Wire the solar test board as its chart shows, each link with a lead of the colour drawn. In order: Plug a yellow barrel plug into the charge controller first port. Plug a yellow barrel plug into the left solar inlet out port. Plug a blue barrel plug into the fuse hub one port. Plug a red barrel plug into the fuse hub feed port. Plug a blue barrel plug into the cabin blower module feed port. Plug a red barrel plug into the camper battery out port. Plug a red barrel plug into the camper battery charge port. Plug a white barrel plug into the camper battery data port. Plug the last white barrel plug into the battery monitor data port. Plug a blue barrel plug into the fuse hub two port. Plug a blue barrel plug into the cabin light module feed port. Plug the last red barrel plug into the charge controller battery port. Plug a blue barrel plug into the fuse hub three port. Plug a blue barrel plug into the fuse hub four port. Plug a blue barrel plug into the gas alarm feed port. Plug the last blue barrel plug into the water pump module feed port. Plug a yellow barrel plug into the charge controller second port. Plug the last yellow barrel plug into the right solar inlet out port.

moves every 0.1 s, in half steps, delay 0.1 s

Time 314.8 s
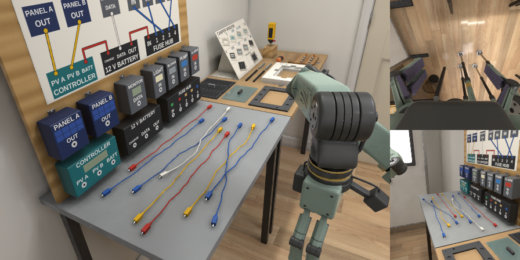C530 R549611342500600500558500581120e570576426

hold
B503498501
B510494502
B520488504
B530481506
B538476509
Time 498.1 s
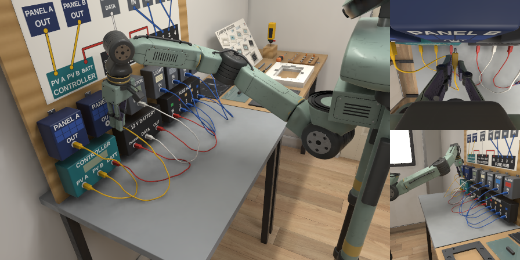C530 R435608454479597512550500587012e525579484

hold
R493502503
R487504506
R483504509
R483500509
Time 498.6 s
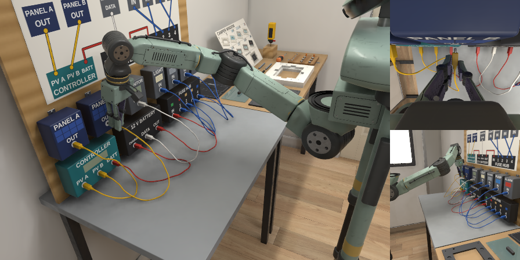C530 R434608455479597512550500587012e524579484

R486500508
R485502510501500503500
R485502510
R482502510
hold
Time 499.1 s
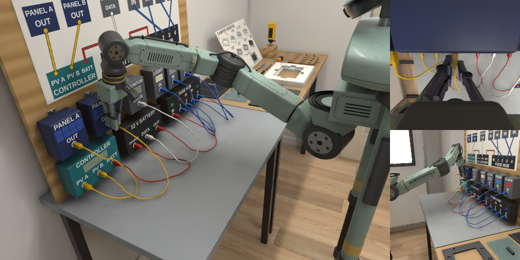C530 R432608456479597512549500587012e522580482

R491502507
R498502503
R503502499
R504500498
hold
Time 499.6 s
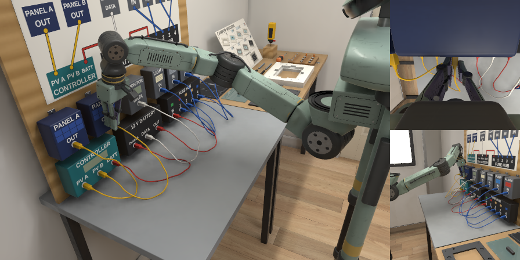C530 R431608456478597512549500587012e522580482

R503500499
hold
R503500499501500498512
hold
hold
hold
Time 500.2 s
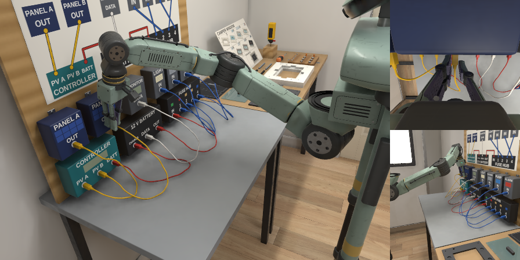C530 R431608456478597513549500587015e523580482

hold
hold
R504498498
R514490492
R528478484e517482510
R543470475e525474513
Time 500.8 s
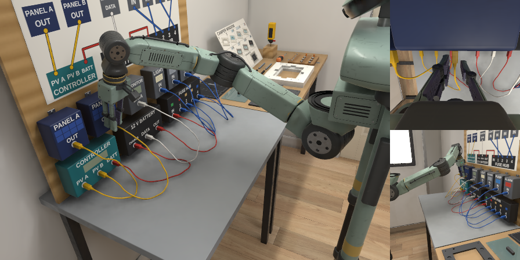C530 R433607455478597513549500587024e523579483

R559468468498500499500
R574476458
R591484450
R603494445e540486531
R611498448498500499540e544484529
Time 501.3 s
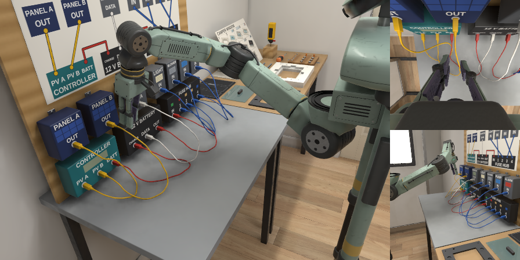C530 R450601445478597513549500587024e531574488

R615500457498500499540e545488530
R617502468499500497540e545492530
R610500480499500497540e544494529
R599500490499500497540e542498528
R576502494498500496540
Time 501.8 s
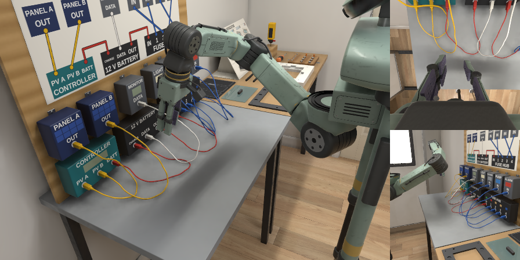C530 R480600435476596513549500587043e544571497

R546502497498500496540
R522500499499500497540
R507500500499500497540
R503500499499500497540
R500500500501500498532
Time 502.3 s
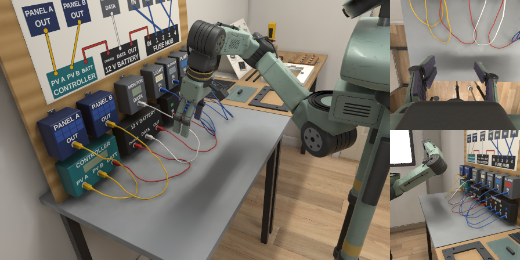C530 R492600434477597512549500587088e549572500

hold
hold
hold
hold
hold
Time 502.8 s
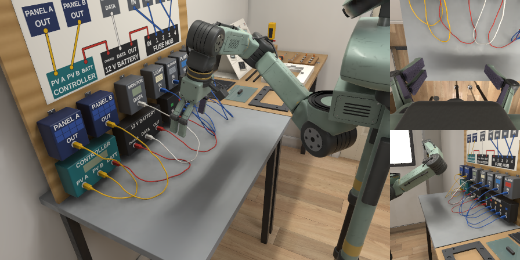C530 R492600434478597513549500587120e549571500

hold
hold
hold
hold
hold
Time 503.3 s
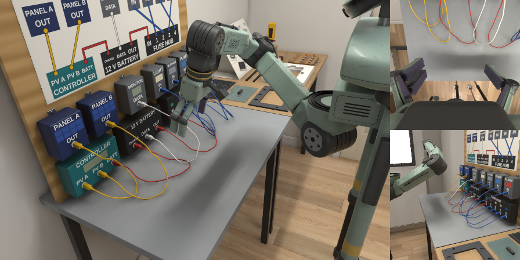C530 R492600434478597513549500587120e549571500

hold
hold
hold
hold
hold
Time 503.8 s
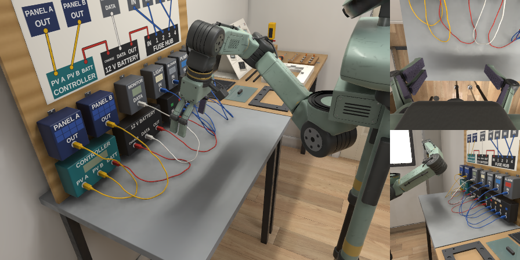C530 R492600434478597513549500587120e549571500

done
